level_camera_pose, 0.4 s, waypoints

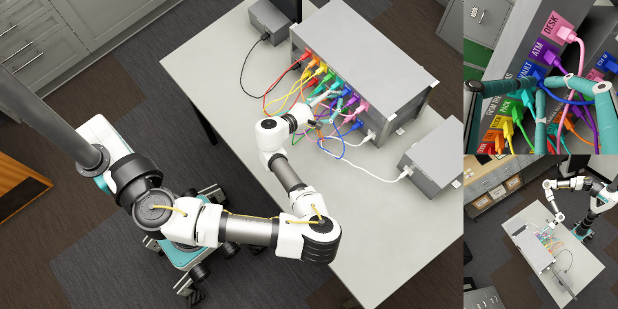R 147 1250 678, 75 36 56, -29 93 -22, 11, tips 0 -13 199, 10 7 198, -10 6 198. Base. Camera 1428, -14 92 37, 99 15 0
R537813419575536556471593478011t500500500i500500500m500500500 B500500500

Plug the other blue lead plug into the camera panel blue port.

R535809418575536556471593479026t500494501i510504502m493503501
